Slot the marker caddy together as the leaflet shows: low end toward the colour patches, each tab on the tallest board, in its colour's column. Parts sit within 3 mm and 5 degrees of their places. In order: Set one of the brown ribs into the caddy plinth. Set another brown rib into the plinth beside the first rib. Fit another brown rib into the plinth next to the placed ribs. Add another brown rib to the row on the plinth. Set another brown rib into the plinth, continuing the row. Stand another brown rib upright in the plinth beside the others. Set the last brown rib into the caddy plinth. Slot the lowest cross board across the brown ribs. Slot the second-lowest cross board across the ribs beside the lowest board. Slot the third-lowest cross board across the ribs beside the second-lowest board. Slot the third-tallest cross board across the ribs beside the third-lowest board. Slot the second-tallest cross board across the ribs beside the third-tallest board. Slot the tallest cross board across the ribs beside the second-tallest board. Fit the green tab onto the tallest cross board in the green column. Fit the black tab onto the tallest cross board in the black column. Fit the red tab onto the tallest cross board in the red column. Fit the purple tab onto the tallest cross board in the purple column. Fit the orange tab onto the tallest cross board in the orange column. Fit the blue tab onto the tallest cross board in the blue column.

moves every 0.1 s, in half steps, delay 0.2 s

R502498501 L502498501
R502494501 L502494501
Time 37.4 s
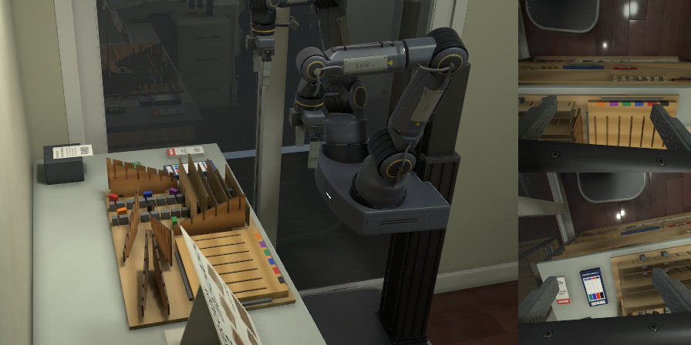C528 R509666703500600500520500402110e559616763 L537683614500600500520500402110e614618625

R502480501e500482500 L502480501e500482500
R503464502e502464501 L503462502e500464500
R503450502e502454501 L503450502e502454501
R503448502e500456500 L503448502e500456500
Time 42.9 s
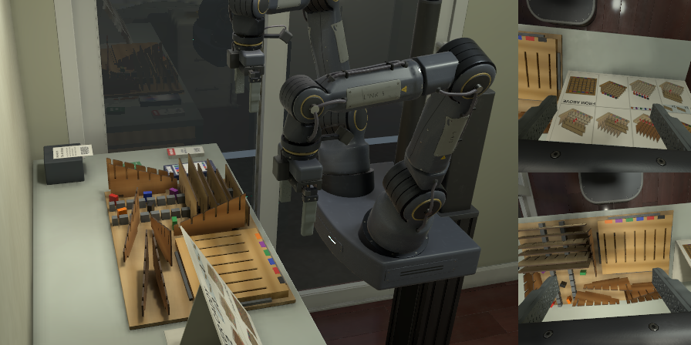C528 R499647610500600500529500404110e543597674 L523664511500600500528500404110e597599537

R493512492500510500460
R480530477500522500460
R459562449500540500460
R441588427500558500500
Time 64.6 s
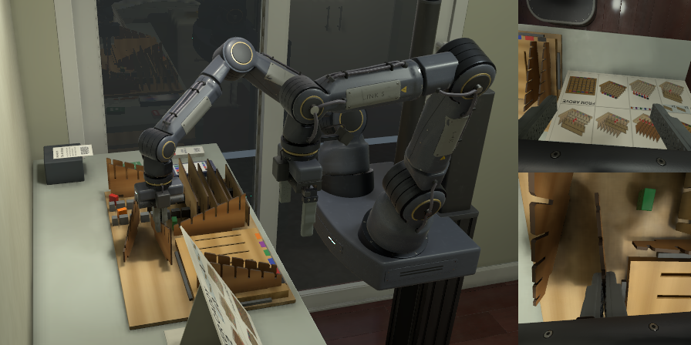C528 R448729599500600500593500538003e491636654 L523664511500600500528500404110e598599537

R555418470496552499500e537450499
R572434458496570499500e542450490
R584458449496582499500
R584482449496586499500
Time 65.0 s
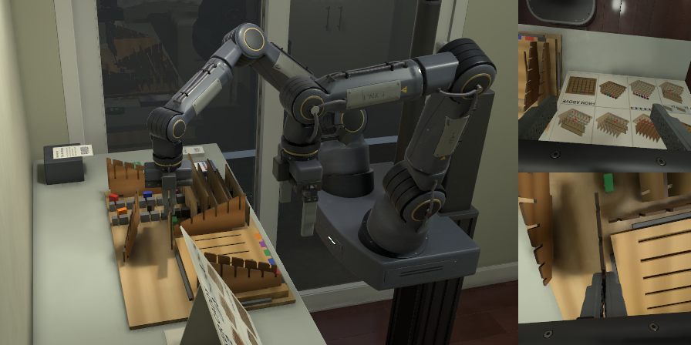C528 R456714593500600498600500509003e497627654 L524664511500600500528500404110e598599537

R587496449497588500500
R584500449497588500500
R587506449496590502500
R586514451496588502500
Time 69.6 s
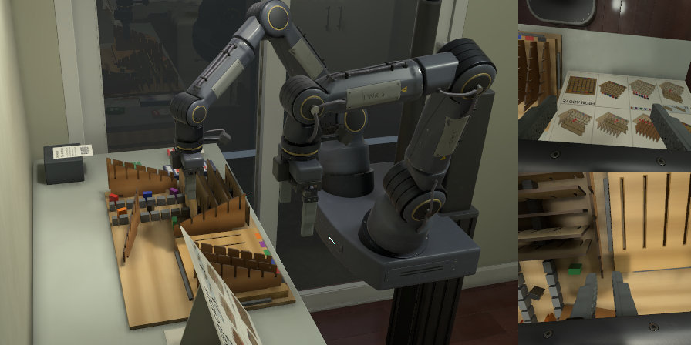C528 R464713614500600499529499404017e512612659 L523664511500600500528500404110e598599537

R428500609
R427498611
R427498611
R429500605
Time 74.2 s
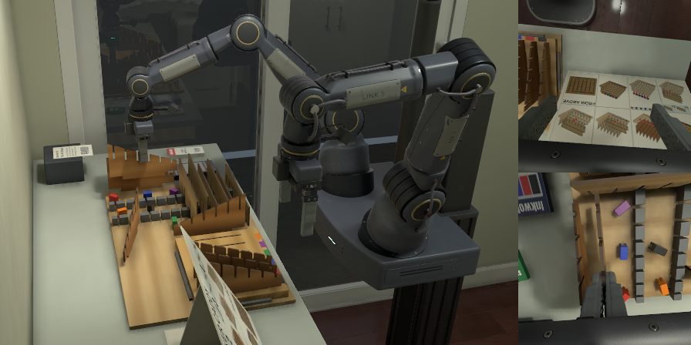C528 R428714666500600500528500404003e500625678 L523664512500600500528500404110e598599537

R560470422e539460490
R571488405499500502500
R578496396499500502500
R581498393499500502500
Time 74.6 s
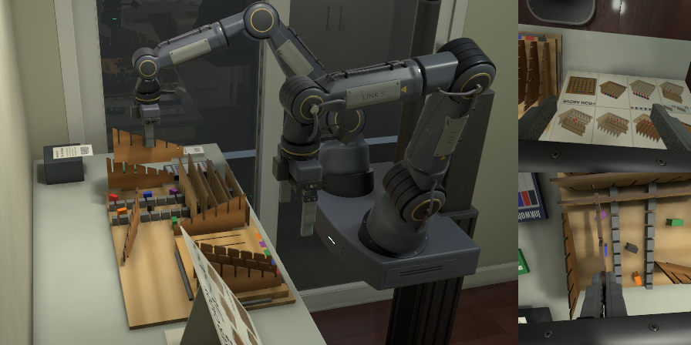C528 R437701653499600500529500404003e510615675 L523664512500600500528500404110e598599537

R581498393499500502500
R581500393498500503500
R581498393
R582498394499500502500
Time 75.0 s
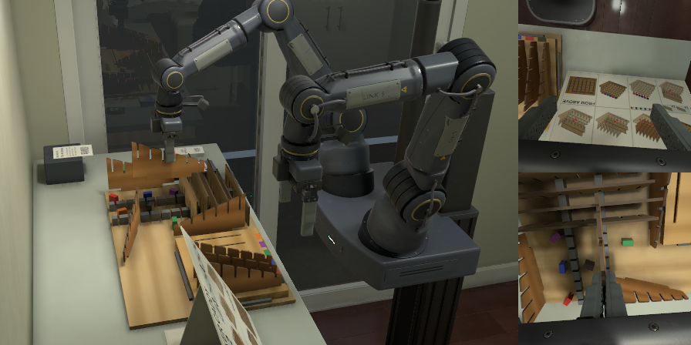C528 R452701633497600500529500404003e515610670 L523664511500600500528500404110e597599537

R579504394499500502500
R581514393499500504500
R581536393
R581560396498500503500
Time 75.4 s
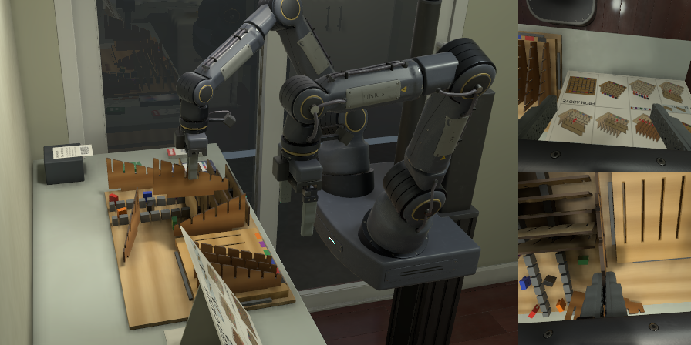C528 R469701611495600499528500404003e519606662 L523664511500600500528500404110e597599537

R575582403
R566588414
R548572436499500502500
R530544463
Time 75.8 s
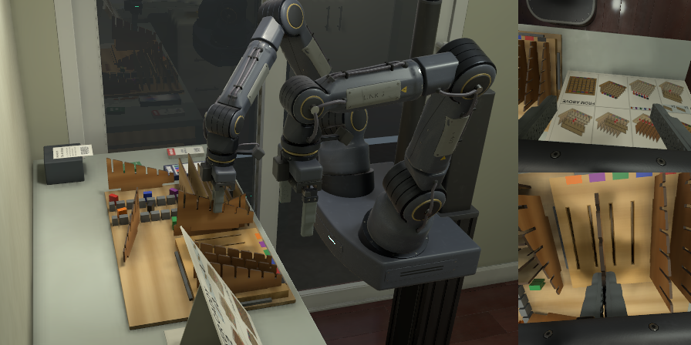C528 R487715586493600498528500404003e518610641 L523664511500600500528500404110e597599537

R514518486
hold
R500498503
hold
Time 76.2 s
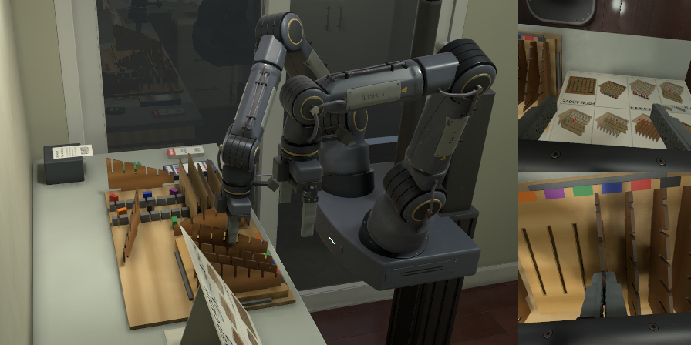C528 R492724579492600498528500404003e518613634 L524664511500600500528500404110e597599537

hold
hold
R500498503
R499498504
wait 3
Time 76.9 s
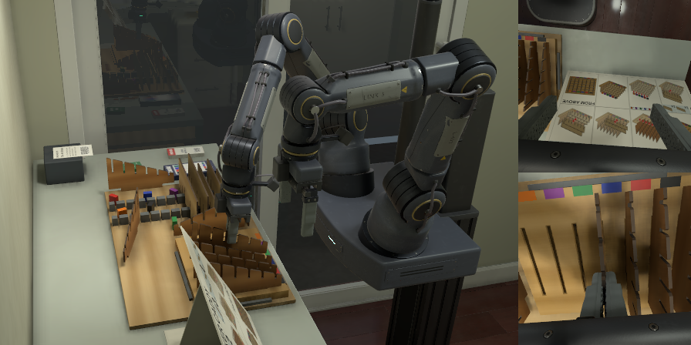C528 R492724579492600498528500404003e518613635 L524664511500600500528500404110e597599537

R502502501
R502506501
R502510501
R503510502
R505510504
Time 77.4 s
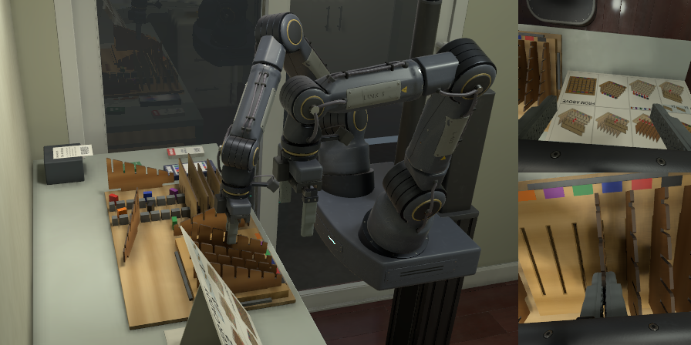C528 R492725579492600498528500404003e518613634 L524664511500600500528500404110e597599537

R506508505
R506506505500500497500
R503506502502500494500
R502508501503500493500
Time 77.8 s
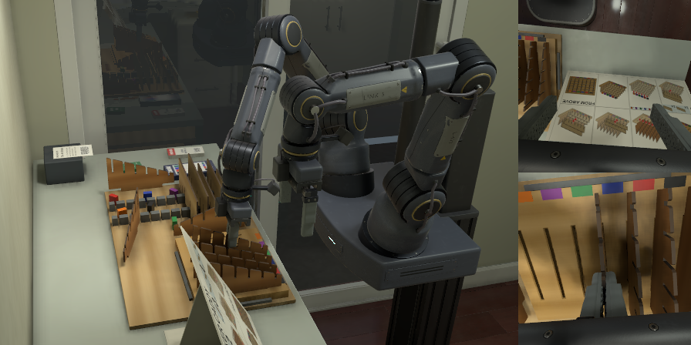C528 R493727579492600498528500404003e517614633 L523664511500600500528500404110e597599537

R499510502502500491500
R499510502502500491500
R499510502502500494500e479516501
R500508503500500497511e486512502
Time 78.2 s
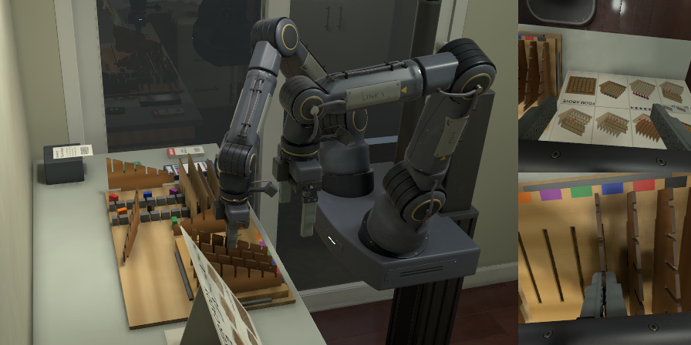C528 R492729579497600499528500404003e515616633 L523664511500600500528500404110e597599537

R500506503500500500500
hold
hold
hold
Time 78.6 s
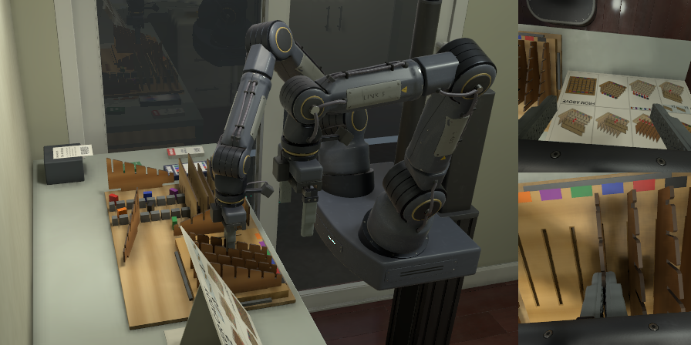C528 R492730579500600500529500404003e512618633 L524664511500600500528500404110e598599537

hold
hold
hold
R502484501
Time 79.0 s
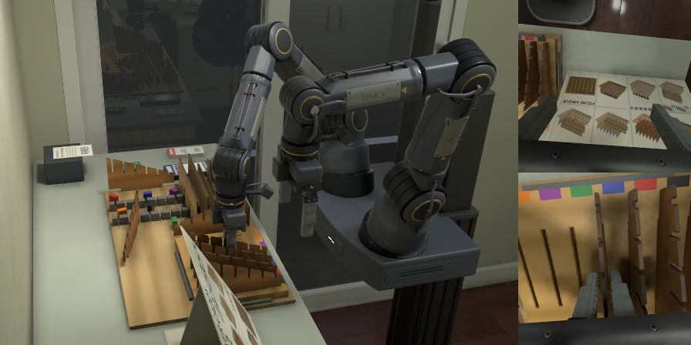C528 R492730579500600500529500404014e512618633 L523664511500600500528500404110e597599537

R502466501
R500440503
R499424507500500500503
R488428521
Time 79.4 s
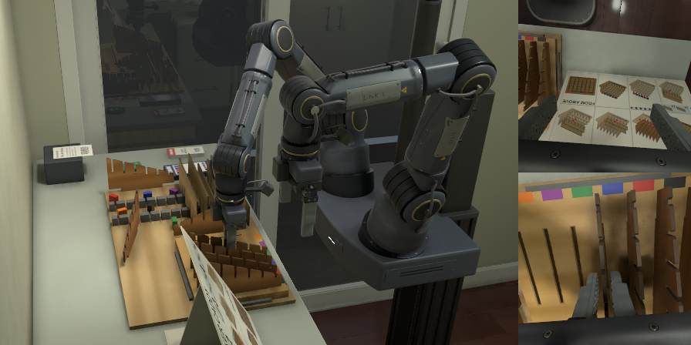C528 R492727579500600500528500404014e513617634 L523664511500600500528500404110e598599537

R475448541
R454474571
R439490592
R429498605
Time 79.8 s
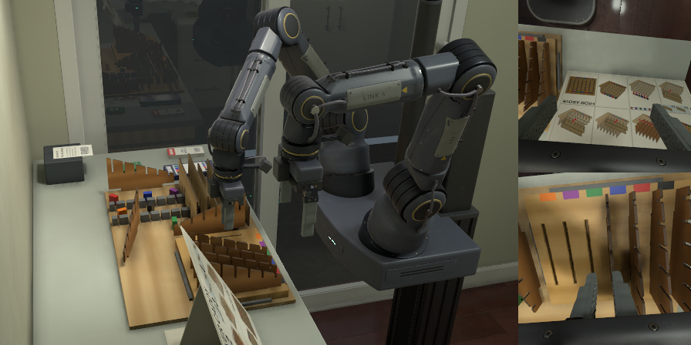C528 R489714583499600500528500404017e516611642 L524664511500600500528500404110e597599537

R427500608
R427500611
R427500611
R427498608
